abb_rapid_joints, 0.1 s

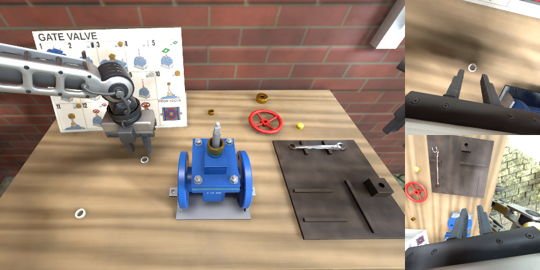R joints 130 75 -105 130 -67 102 125, 300 -284 274, 0 0 -100, -94 -35 0, 20. L joints 100 36 -122 100 -86 63 -118, 441 170 53, 0 0 -100, 3 -100 0, 35. Torso joints 354. Base. Head 0 49. Camera 119 0 476, 66 0 -75, 0 -100 0
T_ROB_R: MoveAbsJ [130.2,75.3,-105.1,129.8,-66.9,101.6,125.4], vmax, fine, tool0;
T_ROB_R: g_MoveTo 19.9;
T_ROB_L: MoveAbsJ [99.9,36.1,-122.2,100.0,-85.9,63.0,-117.9], vmax, fine, tool0;
T_ROB_L: g_MoveTo 34.7;
Set_torso [353.5];
Set_base [0.0,0.0,0.0];
Set_head [0.0,48.7];

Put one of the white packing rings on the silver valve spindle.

T_ROB_R: MoveAbsJ [130.1,75.1,-105.1,129.9,-67.0,101.7,125.5], vmax, fine, tool0;
T_ROB_L: MoveAbsJ [99.0,34.9,-123.6,98.5,-86.1,61.2,-119.0], vmax, fine, tool0;
